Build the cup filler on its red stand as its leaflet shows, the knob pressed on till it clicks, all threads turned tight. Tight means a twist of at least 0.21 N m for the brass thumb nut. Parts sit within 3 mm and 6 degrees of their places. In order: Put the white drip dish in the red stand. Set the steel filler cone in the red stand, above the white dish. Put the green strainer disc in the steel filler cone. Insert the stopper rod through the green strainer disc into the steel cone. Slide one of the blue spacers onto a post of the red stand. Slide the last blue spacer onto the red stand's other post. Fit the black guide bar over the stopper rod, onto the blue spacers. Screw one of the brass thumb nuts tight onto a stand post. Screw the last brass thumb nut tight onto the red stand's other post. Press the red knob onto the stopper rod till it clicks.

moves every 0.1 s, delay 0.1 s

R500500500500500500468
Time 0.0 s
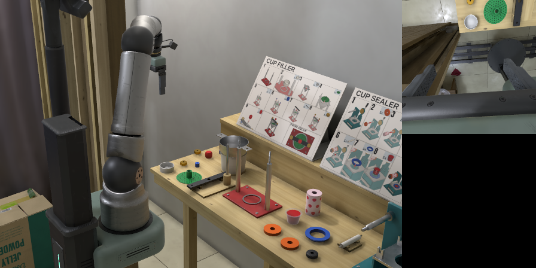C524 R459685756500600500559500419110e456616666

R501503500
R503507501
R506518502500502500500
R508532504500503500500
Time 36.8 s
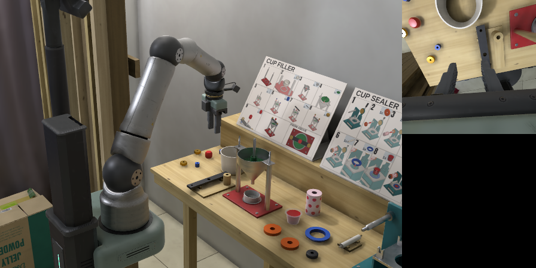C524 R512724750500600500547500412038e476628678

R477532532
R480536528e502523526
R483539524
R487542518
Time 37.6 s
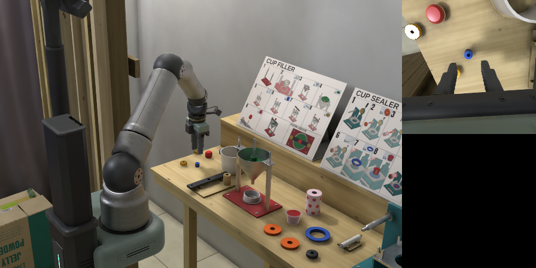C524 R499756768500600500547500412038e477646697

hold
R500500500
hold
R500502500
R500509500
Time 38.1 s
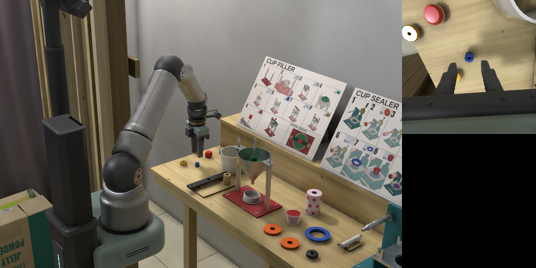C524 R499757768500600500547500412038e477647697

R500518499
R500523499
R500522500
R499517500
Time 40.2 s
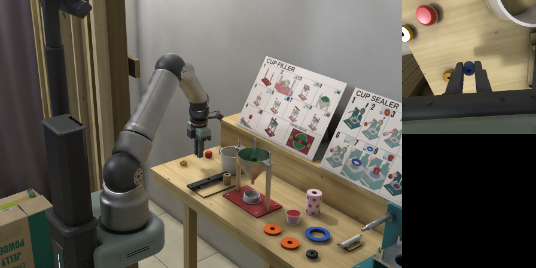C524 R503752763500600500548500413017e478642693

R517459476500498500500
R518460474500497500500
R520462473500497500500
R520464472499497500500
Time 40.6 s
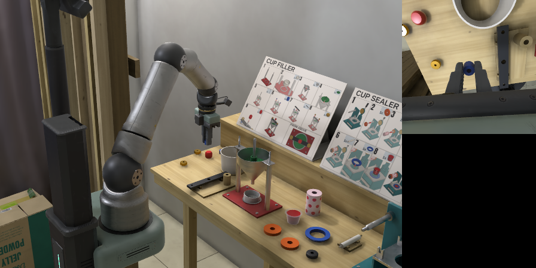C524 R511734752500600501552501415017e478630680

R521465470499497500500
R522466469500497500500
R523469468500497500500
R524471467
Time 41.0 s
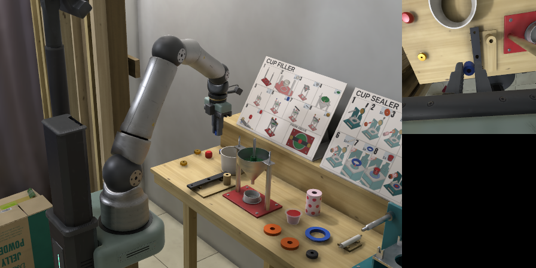C524 R520719738500600501556501417017e478622667

R524473466499498500500
R525476465500497500500
R525482465500498500500
R524488467500499500500
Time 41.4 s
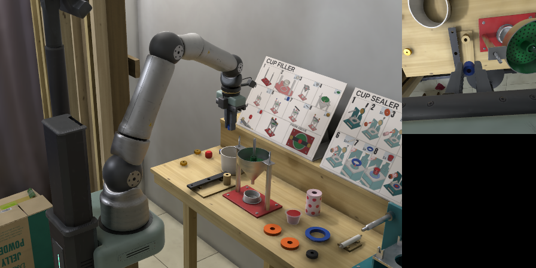C524 R531709722500600501559501419017e477617657

R517498477
R509504487499499500500
R503504495
hold
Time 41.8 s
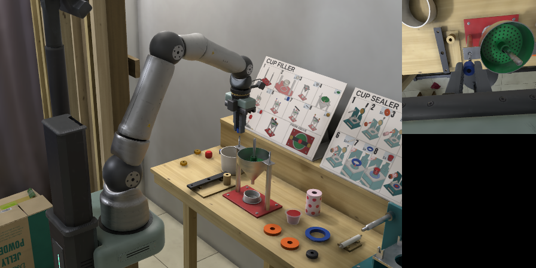C524 R536709715500600500560500420017e478617654

hold
hold
R501504500
R501507500
R500509501
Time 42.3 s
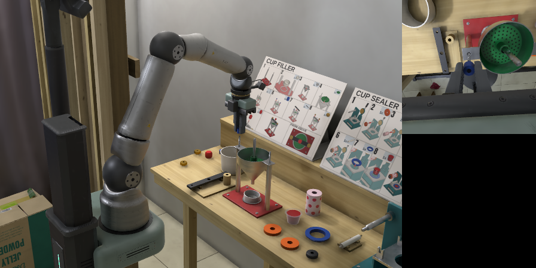C524 R536710715500600500560500420017e478617655

R500509501
R500513500501500500500
R500517499
R500519500
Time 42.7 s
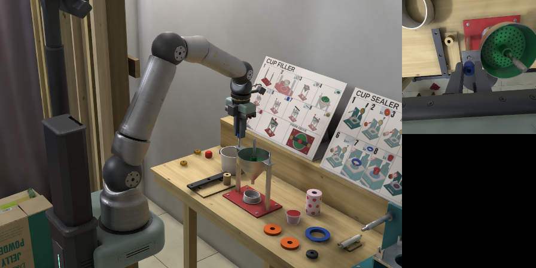C524 R536715715500600501560501420017e480618656

R500518500
R500513500
R500508500
R500504500
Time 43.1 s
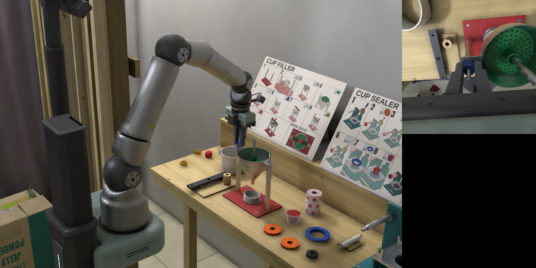C524 R536722715500600501560501420017e482619657

hold
hold
R500501500500500500517
hold
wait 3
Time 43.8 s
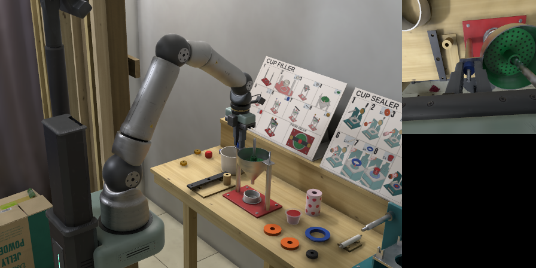C524 R536722715500600501560501420017e481619657

hold
hold
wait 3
R500492500
R500482500
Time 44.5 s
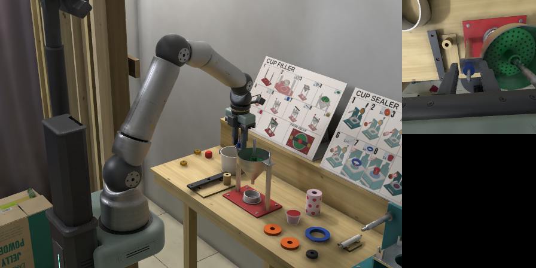C524 R536722715500600501560501420034e481619657

R500470501
R500463503
R498469508500500499500
R497482517501500499504
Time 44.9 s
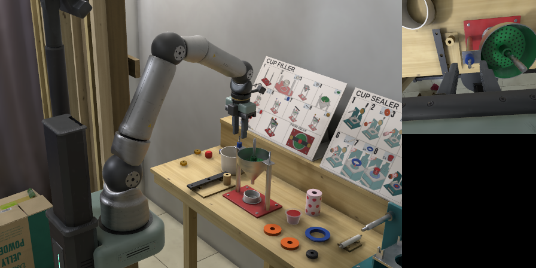C524 R536709716500600501560501420034e477617655

R496498530501500498500
R494511539501500497500
R493520544502500497500
R493525545503500497500
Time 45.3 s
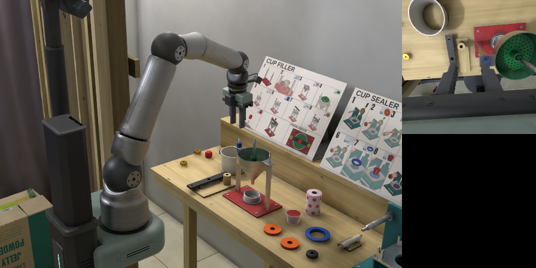C524 R534709730504600503560500420038e480621663

R494527545503500496500
R494527545504500496500
R494527544504500496500
R494527544504500495500
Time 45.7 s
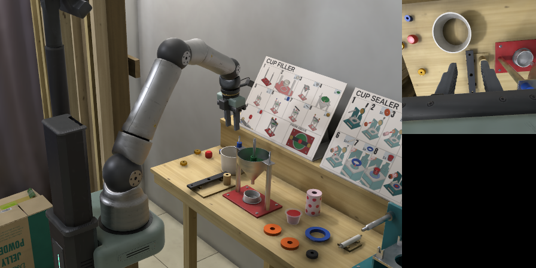C524 R532721750509599507560500420038e482630676

R493527544504500495500
R493527543503501496500
R494528544503501496500
R494528544504500496500
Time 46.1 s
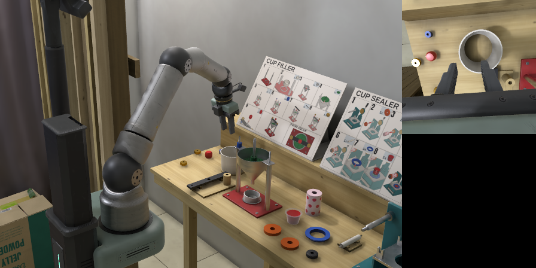C524 R529734770516598511559500419038e482642691

R494527543504500496500
R494528542503500496500
R494530540502500496500
R495530535502500497500
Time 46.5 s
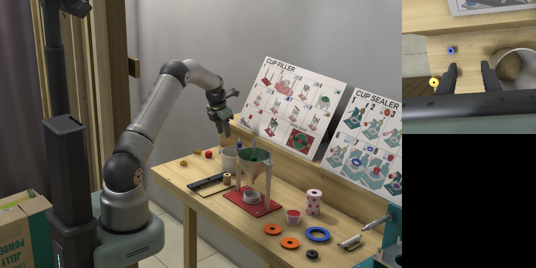C524 R526746789521596516559500419038e480659704

R497525523
R499518510502500499500
R500509503
hold
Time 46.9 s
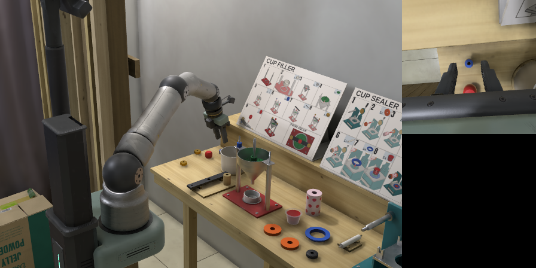C524 R525756798524596518559500419038e479668709

hold
R500500500
R500501500
R500509500499499500500
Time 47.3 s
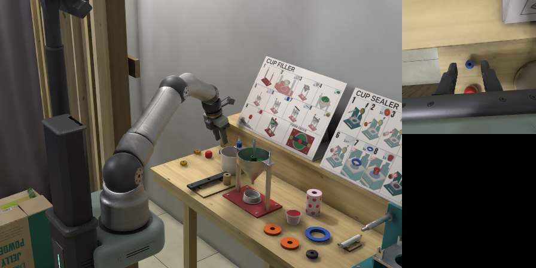C524 R525757798524595518559500419038e479668709

R500518500
R500523500
R500522499
R500518500
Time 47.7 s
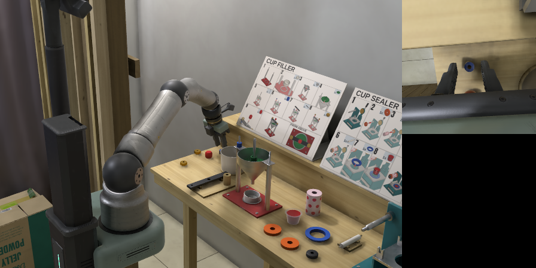C524 R525766798524596517560500420038e480674711

R500512500
hold
R500501500
hold
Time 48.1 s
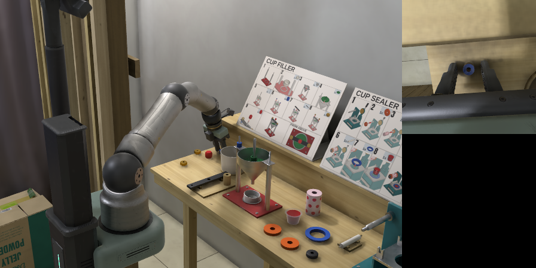C524 R525769798524596517560500420038e480675711

hold
R500500500500500500462
hold
hold
hold
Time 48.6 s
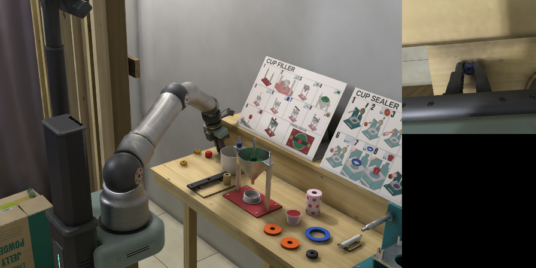C524 R525769798524596517560500420016e480675711

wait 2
R500491500
R500481499
R502469493
R505461485
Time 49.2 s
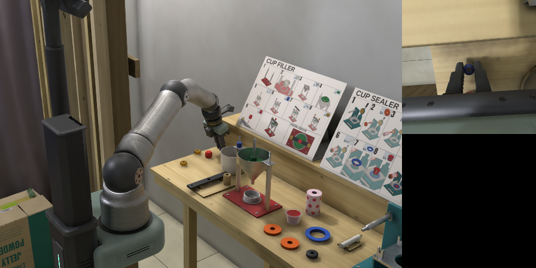C524 R525761797524596518560500420016e480669709

R508457476e505458478
R509459470
R511462465
R511464463
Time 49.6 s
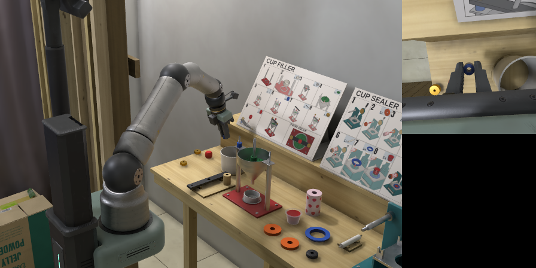C524 R529743784524595518560500420016e481650698

R513467462
R514469460
R513471458
R513473457
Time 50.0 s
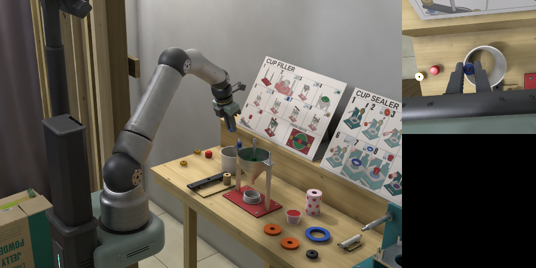C524 R535728766524595518560500420016e481634683

R514474457
R514475457
R514477456
R515479455
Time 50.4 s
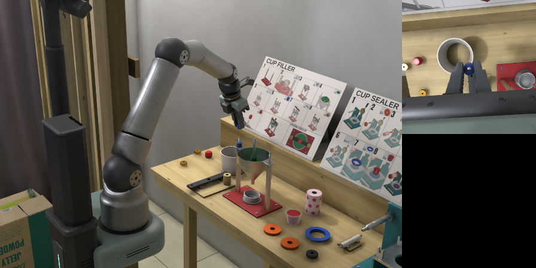C524 R541717746524595518560500420016e480623668

R515480454
R515481453
R515483453
R516485452
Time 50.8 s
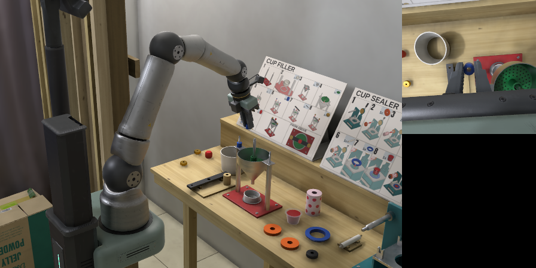C524 R547709725524596518560500420016e476616654

R516487452
R516489452
R516492451
R516495451
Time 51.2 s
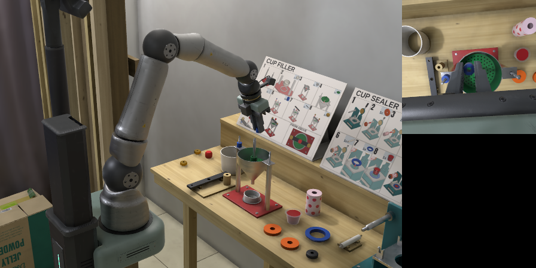C524 R554704703524596518560500420016e473612644

R515501453
R513507458
R509511472
R505512486
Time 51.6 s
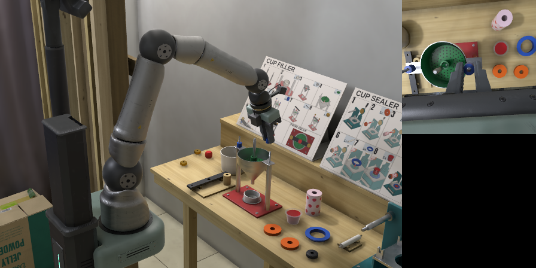C524 R560706685524596518560500420016e472611638

R502508495
hold
hold
hold
R500504501
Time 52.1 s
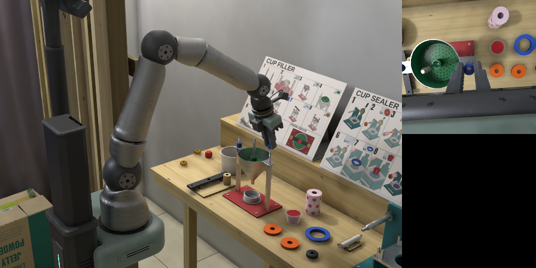C524 R560708684524596517560500420016e473612638

R500507501
R500509500
R500510500
R500513500
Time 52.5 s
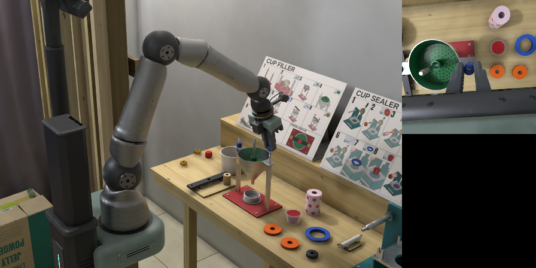C524 R560711684524596517560500420016e475612639

R500517500
R500519500
R500518500
R500513500
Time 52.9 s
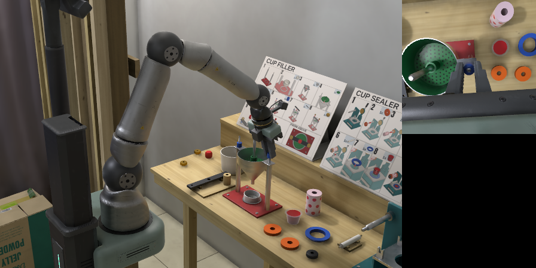C524 R560719684524596517560500420016e478614641

R500508500
hold
hold
R500501500500500500518
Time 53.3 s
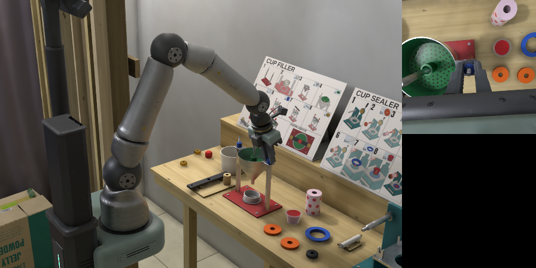C524 R560722684524596517560500420016e479614641

hold
hold
hold
hold
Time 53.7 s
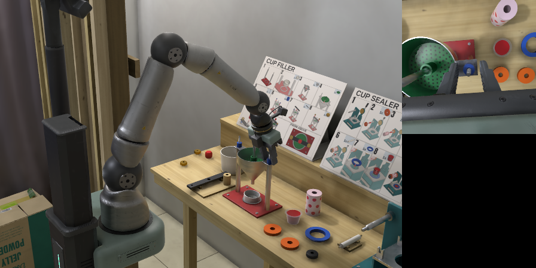C524 R560722684524596517560500420034e479614641

hold
R500491500
R500481500
R499470501
R497464503499500501500
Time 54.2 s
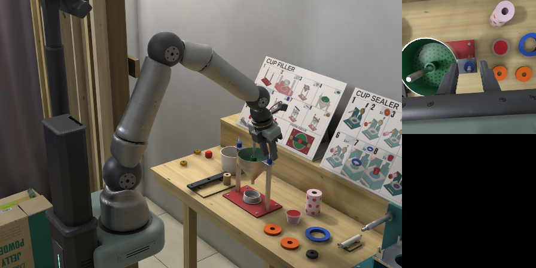C524 R560714684524596517560500420034e475613639

R488466510
R479473519499500502512
R470483529498500503500
R463494535497500503500
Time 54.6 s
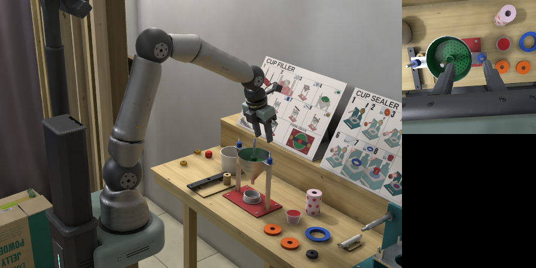C524 R551702692521597515560500420046e468610639

R460503536497500503500
R461511535497500504500
R463519534497500505500
R464524533496501505500
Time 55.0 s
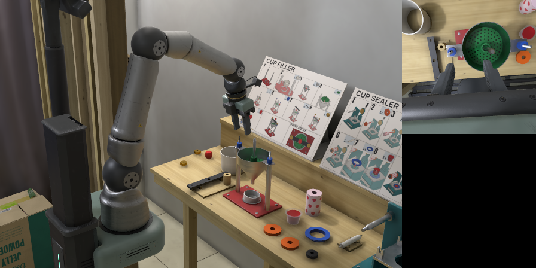C524 R534706708515598511560499420046e467611644

R465529531496500505500
R468534529497500505500
R472538525497500504500
R474542523497500504500
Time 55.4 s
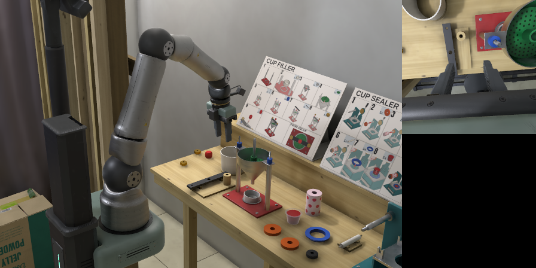C524 R520721721508600505559499419046e472615655

R478546520497500504500
R482548515497500504500
R486549511498500503500
R491547508499500503500
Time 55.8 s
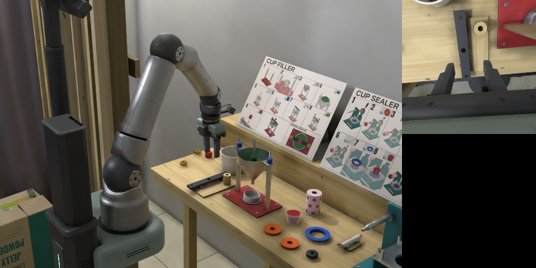C524 R511743729503600500559498419046e479623669

R495537504499501502500
R498523502
R499511500500500500500
hold
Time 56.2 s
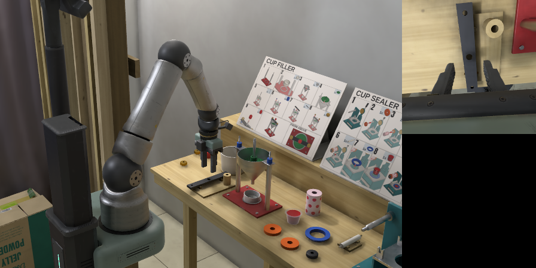C524 R510754730501600499559499419046e482629675

hold
hold
R500509500501500501500e508505501
R500519500
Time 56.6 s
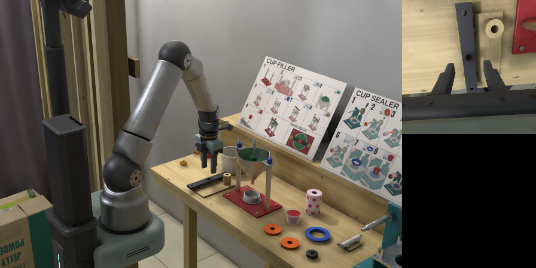C524 R510756730500600499559499419046e484630675

R501523501
R500522501
R500517500
R500512500
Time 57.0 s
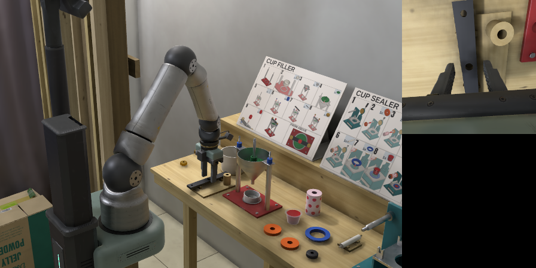C524 R510765730500600500559500419046e487635680

hold
R500501500
hold
hold
R500500500500500500460
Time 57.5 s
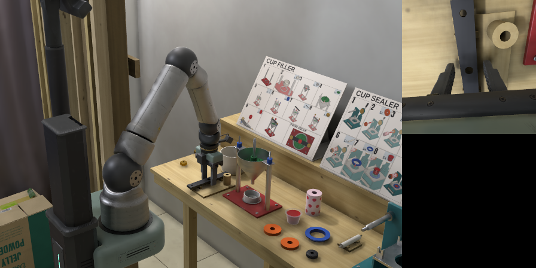C524 R510767730500600500559500419046e487636680

R500500500500500500460
R500500500500500500460
R500500500500500500490
R500500500500500500490
R500500500500500500490
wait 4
R500492500
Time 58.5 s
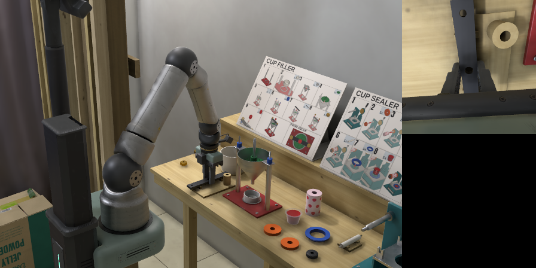C524 R510767730500600500559500419025e487636680

R500482500
R501467500500506500500
R502455500500513500500
R504449499500518500500
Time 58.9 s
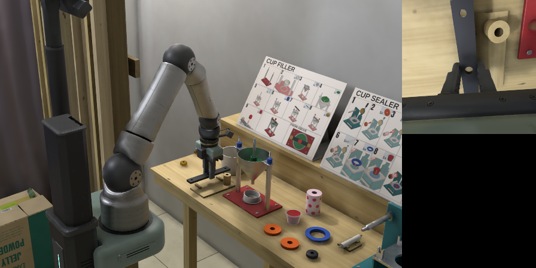C524 R511756730500600500553500415025e482628674

R507449499500521500500
R511449498500524501500
R513450497500527501500
R517451495500528500500
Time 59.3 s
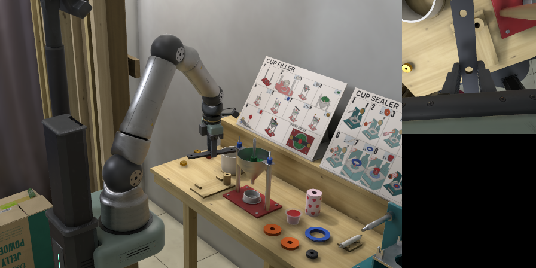C524 R514733729499600500521500402025e475620666

R520453494499529500500
R524455491499530500500
R528458488500530500500
R531463482500529500500
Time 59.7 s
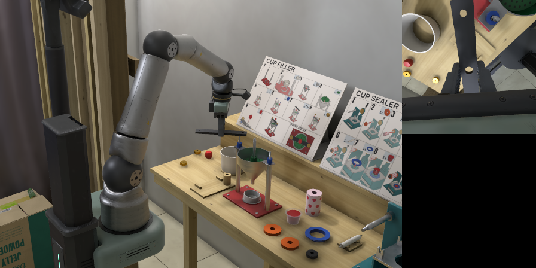C524 R524712725500600500475500403025e472617660

R534469477500528500500
R535478471500527500500
R535489466500525500500
R531502462500521500500
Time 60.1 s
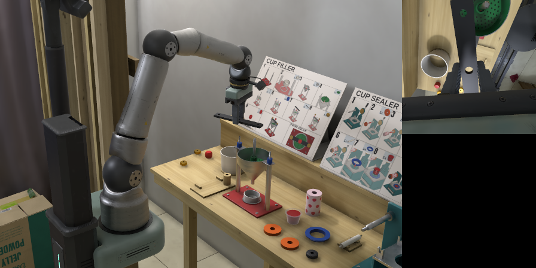C524 R539699714499600500437500423025e474616656

R524511462500517500500
R515515473499512500500
R507514486499507500500
R502509495
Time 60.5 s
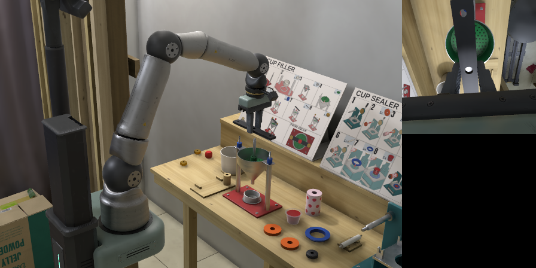C524 R548704700499600500420499439025e476616654

hold
hold
R500500500
hold
R500503500
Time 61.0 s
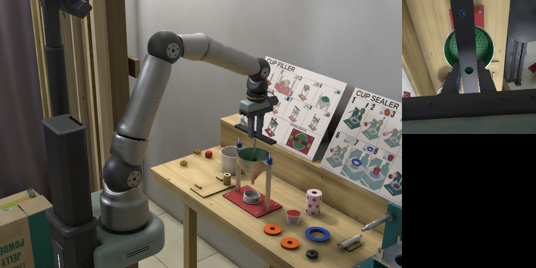C524 R548706699499600500420499440025e476616654

R500507500
R500509500
R500510500501500499500
R500510500
